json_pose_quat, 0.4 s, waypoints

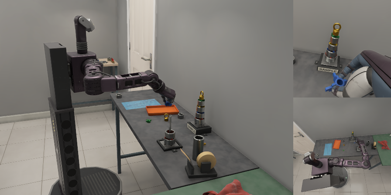R 362 -479 1011, 21 37 -90, 88 -48 0, 6, tips 13 26 104, 13 51 105, 6 38 54, -9 36 48, -19 35 44. Base. Camera -327 -1505 1478, 45 83 -34, 88 -48 1
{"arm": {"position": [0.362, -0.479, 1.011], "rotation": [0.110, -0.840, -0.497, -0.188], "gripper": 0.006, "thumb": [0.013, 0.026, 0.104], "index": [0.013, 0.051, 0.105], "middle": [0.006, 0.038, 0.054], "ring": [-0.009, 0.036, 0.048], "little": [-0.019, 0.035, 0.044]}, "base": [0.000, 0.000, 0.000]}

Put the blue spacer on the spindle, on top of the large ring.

{"arm": {"position": [0.327, -0.550, 1.008], "rotation": [0.106, -0.856, -0.470, -0.189], "gripper": 0.000, "thumb": [0.014, 0.038, 0.101], "index": [0.015, 0.040, 0.102], "middle": [0.006, 0.038, 0.053], "ring": [-0.009, 0.036, 0.047], "little": [-0.018, 0.034, 0.043]}}
